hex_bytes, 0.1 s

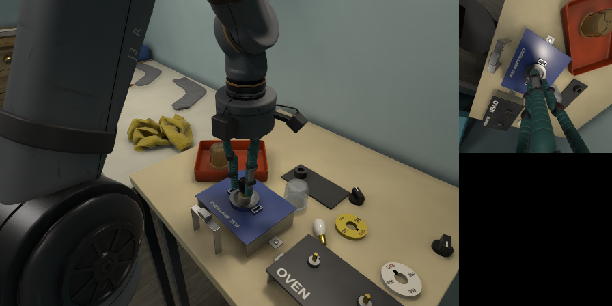R 23 378 428, 0 100 1, -38 -1 93, 24. Camera 474, -1 58 82, 100 2 0

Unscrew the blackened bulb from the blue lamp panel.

7FC7FD7FF7FE8049B3BC6
